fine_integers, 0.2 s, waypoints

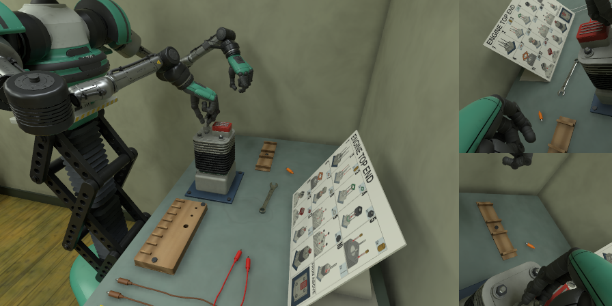R 444 67 255, 0 0 -100, 82 57 0, 2, tips 14 38 124, 23 54 125, 6 56 125, -10 41 56, -22 41 52. L 491 310 278, -1 2 -100, -77 64 2, 10, tips 18 -29 106, 18 -64 108, 7 -44 74, -10 -40 66, -21 -39 59. Base. Camera 747 -676 582, -25 83 -49, 96 28 -1
44373,6705,25515,-14629,-27756,9,189,1364,3786,12373,2328,5355,12477,581,5596,12539,-982,4130,5640,-2184,4103,5155,49076,31023,27774,13332,-28437,-328,975,1764,-2921,10641,1750,-6437,10803,651,-4354,7384,-1001,-4003,6580,-2144,-3890,5933,0,0,0

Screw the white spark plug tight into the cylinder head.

44479,6744,25601,-21213,-23117,-5,0,1677,5271,11855,2153,4676,12191,536,4767,12149,-982,4330,5540,-2184,4203,5056,49066,31055,27787,13335,-28442,-322,998,1760,-2863,10641,1729,-6424,10793,647,-4356,7395,-1005,-4011,6580,-2128,-3886,5931,-16,-16,-2
